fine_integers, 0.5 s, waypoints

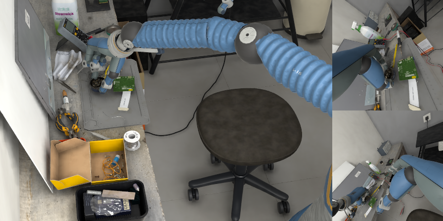R 776 -225 279, 43 76 -49, 83 -55 -12, 154, tips 26 -17 196, 37 167 199, 7 168 200, -22 168 194. L 1004 129 41, 19 32 -93, -86 51 0, 32, tips 27 -36 198, 27 -115 199, 11 -72 102, -19 -69 90. Camera 11 1233 1319, 39 -60 -70, -83 -55 1
77635,-22505,27944,-20732,-10199,-11231,15360,2630,-1731,19637,3711,16702,19851,696,16783,19960,-2207,16840,19372,100383,12878,4146,-13930,24333,2641,3170,2659,-3581,19780,2696,-11506,19927,1112,-7176,10164,-1854,-6862,8996

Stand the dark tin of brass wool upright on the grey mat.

77636,-22481,27956,-20724,-10216,-11244,15360,2630,-1731,19637,3712,16702,19851,695,16783,19960,-2208,16840,19372,100555,12713,3094,-13892,24242,2509,1673,2703,-4467,19625,2798,-10665,19783,1114,-7186,10167,-1850,-6777,9028
